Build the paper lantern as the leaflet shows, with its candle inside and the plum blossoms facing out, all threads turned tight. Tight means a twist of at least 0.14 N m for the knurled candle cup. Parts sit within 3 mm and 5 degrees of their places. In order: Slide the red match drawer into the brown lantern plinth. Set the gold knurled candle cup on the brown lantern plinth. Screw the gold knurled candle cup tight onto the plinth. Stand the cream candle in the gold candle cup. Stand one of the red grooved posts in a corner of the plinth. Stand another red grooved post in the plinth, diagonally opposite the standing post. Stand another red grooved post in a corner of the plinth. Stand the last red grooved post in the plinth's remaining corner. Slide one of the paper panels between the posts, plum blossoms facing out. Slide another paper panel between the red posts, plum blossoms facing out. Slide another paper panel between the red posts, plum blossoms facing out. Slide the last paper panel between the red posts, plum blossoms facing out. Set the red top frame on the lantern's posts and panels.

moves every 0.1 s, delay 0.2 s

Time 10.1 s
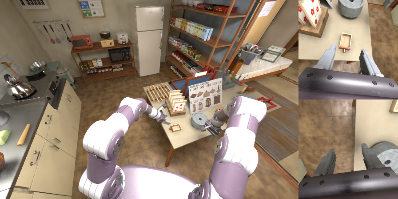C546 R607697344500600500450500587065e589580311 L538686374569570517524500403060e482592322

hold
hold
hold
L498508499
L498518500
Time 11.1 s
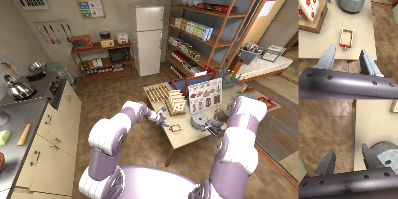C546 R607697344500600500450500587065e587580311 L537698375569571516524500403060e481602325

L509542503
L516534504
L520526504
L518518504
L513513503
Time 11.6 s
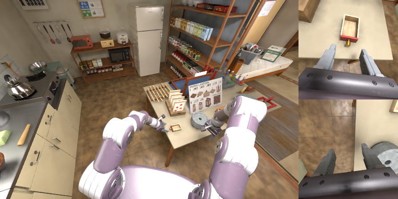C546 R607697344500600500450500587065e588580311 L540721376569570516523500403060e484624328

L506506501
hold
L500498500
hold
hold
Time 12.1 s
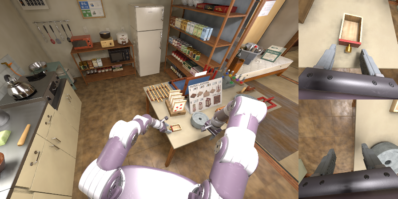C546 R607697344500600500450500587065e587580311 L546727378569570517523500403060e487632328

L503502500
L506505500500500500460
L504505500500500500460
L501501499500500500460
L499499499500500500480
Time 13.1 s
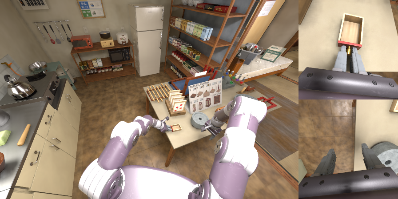C546 R607697344500600500450500587065e588580311 L548729378569570517523500403014e489635328

R498498491500499500500 L499490499
R497497482500498500497 L499481496
R497495472500496500500 L498476483500501500500
R496494464500495500500 L497476468500502500500
R495493458500495499500 L496477457500503500500
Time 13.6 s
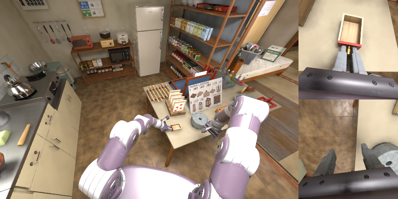C546 R606697341500600500449500586062e588579310 L548725377569570517524500403014e489631328

R495493455500495499500 L495478451500504500500
R495494458500495500500 L495478448500505500500
R496495463499495500497 L495478448499505500500
R497496472499496500497 L496479449499504500500
R497497481e502497494 L496479449499504499500e499472476
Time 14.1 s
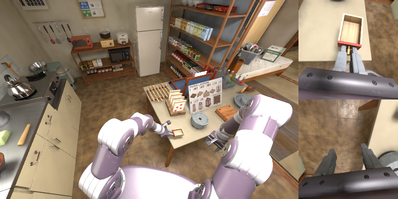C546 R605694320500600501441499581062e590570301 L546713357569571514519501402014e488613317

R498498490500499500500e501499497 L495479449499504499500e503470481
Re501499498 L495479449499504500500e506469484
R499499499e500500499 L496481453499504500500e507472486
Re499500500 L496483459499504500500e505478485
Re499500499 L497487468e502484487
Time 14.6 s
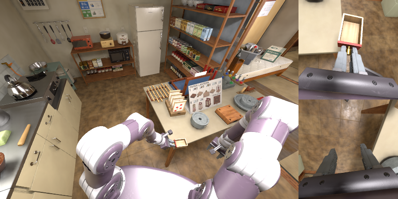C546 R604693312500600500438500578059e592568298 L544703330570571510513500401014e488597305

L498491477500502500500e502489491
L498495488
hold
hold
hold
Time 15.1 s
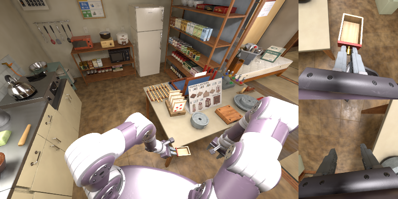C546 R604693312500600500438500578059e592568298 L543698316570571507509500400014e490590300

hold
B500498501
B500495503
L500499499 B500491505
B500487507
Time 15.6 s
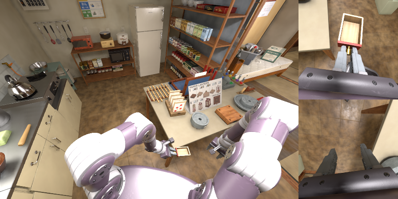C546 R604693312500600500438500578059e592568298 L543698316570571506509500400014e490590299

B500483509
B500480511
B500476514
B500473516
B500469518
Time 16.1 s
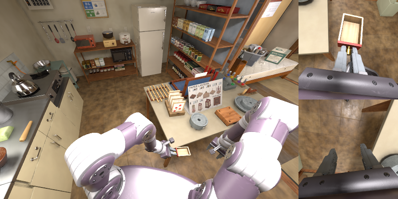C546 R604693312500600500438500578059e591568298 L543698316570571506509500400014e489590300

B500465519
B500462521
B500459523
B501456525
B501453527
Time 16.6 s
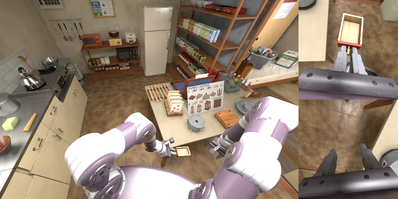C546 R604694312500600500438500578059e590568298 L543698316570571506509500400014e489590300

B501450528
B500447530
B501445531
B501442533
B501440534
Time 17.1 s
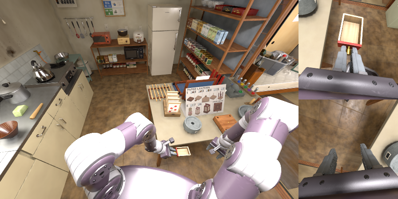C546 R604693312500600500438500578059e590568297 L543698316570571506509500400014e488590300

B501438535
B501435536
B501433537
B502432539
B502430540
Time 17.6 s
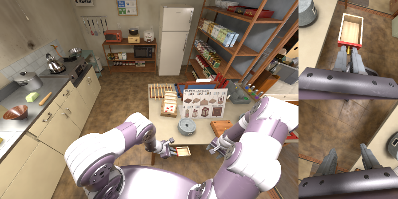C546 R604693312500600500438500578059e589568297 L543698316570571506509500400014e488590300

B502429540
B502428540
B502427542
B501427542
B502425542
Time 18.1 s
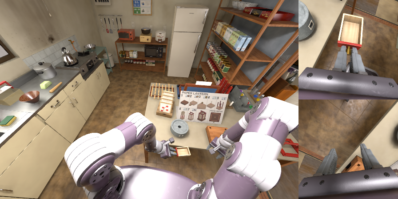C546 R604693312500600500438500578059e589568297 L543698316570571506509500400014e487590300

B502424543
B502424543
B502424543
B502424542
B502425542
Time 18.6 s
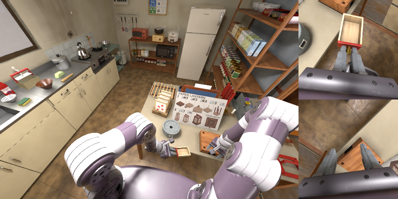C546 R604694312500600500438500578059e589568298 L543698316570571506509500400014e487590301

B502426542
B502427542
B502427542
B502427541
B501428540
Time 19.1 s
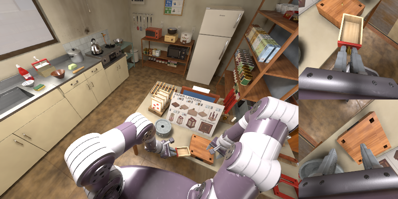C546 R604693312500600500438500578059e589568298 L543698316570571506509500400014e487590301

B501431539
B502433538
B502434538
B501436536
B501437536
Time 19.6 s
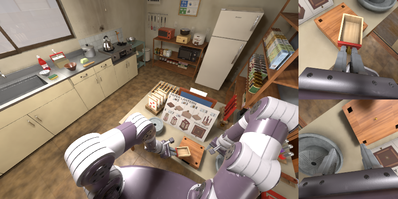C546 R604693312500600500438500578059e589568298 L543698316570571506509500400014e487590301

B501440534
B501443532
B501444531
B501447530
B500450528
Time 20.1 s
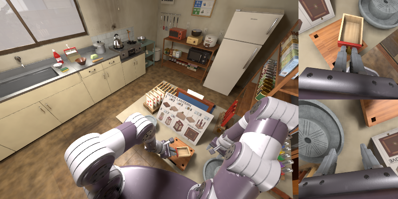C546 R603694312500600500438500578059e589568298 L543698316570571506509500400014e487590300

B500454526
B501457525
B501460523
B500463521
B500466519
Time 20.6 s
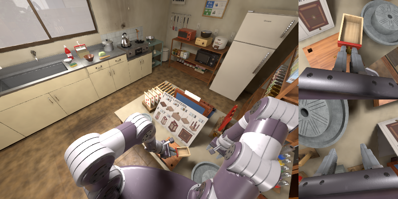C546 R603693312500600500438500578059e590568298 L543698316570571506509500400014e488590300

B500469517
B500472515
B500476513
B500481511
B500484510
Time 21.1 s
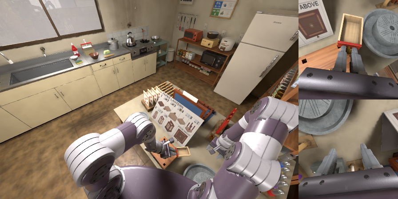C546 R603694312500600500438500578059e590568298 L543698316570571506509500400014e488590300

B500488507
B500491505
hold
hold
hold
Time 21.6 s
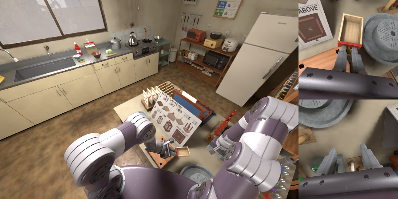C546 R603694312500600500438500578059e591568298 L543698316570571506509500400014e489590299

R503498507
R510498516500500500503
R516497525500499500500
R519497531500499500505
R522496538
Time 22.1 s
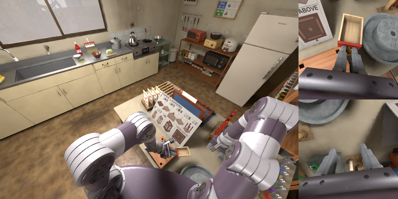C546 R607693317500600500438500578059e592569299 L543698316570571506509500400014e490590299

R523495541500499499506
R525495542
R525496542
R522496538501499499500
R519496533
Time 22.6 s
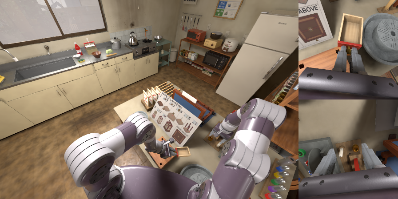C546 R620692337500600499437501577065e594576304 L543698316570571506509500400014e490590299

R514497524500499500500
R509497516
R505498508
R501498502501500499500
R499499499
